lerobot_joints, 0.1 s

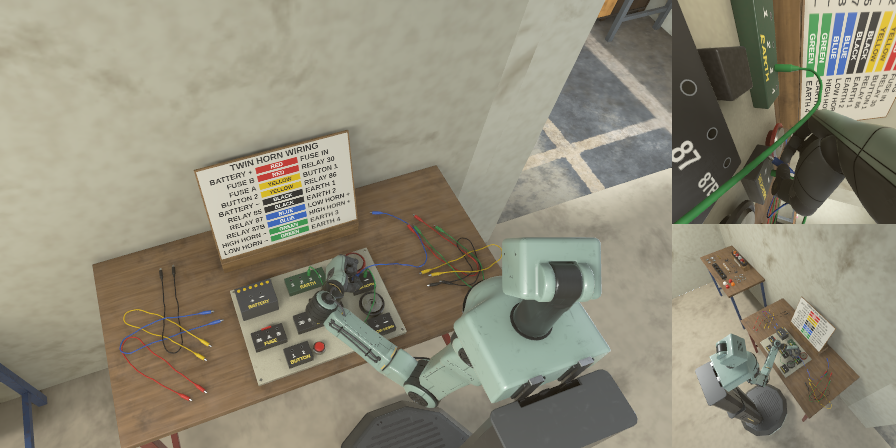R joints -36 3 101 -61 -88 9, 536 66 64, 4 -79 -61, 100 3 4, 0, tips 23 43 129, 25 65 131, 8 55 75, -14 52 67. Torso joints 676. Base. Camera -202 447 1574, 52 -21 -83, -33 -94 3
{"j1.pos": -35.8, "j2.pos": 2.9, "j3.pos": 101.3, "j4.pos": -61.0, "j5.pos": -87.9, "j6.pos": 9.1, "grip.pos": 0, "thumb_x.pos": 23.2, "thumb_y.pos": 42.9, "thumb_z.pos": 129.2, "index_x.pos": 25.2, "index_y.pos": 64.5, "index_z.pos": 131.5, "middle_x.pos": 8.3, "middle_y.pos": 54.6, "middle_z.pos": 75.1, "ring_x.pos": -13.6, "ring_y.pos": 51.6, "ring_z.pos": 67.1, "t1.pos": 675.7, "forward.pos": 0.0, "left.pos": 0.0, "turn_left.pos": 0.0}

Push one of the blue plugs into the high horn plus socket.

{"j1.pos": -35.9, "j2.pos": 3.0, "j3.pos": 100.9, "j4.pos": -61.1, "j5.pos": -87.8, "j6.pos": 9.5, "grip.pos": 0, "thumb_x.pos": 27.2, "thumb_y.pos": 60.9, "thumb_z.pos": 119.2, "index_x.pos": 28.2, "index_y.pos": 47.6, "index_z.pos": 120.5, "middle_x.pos": 8.3, "middle_y.pos": 54.6, "middle_z.pos": 75.2, "ring_x.pos": -13.6, "ring_y.pos": 51.5, "ring_z.pos": 67.0, "t1.pos": 675.6, "forward.pos": 0.0, "left.pos": 0.0, "turn_left.pos": 0.0}
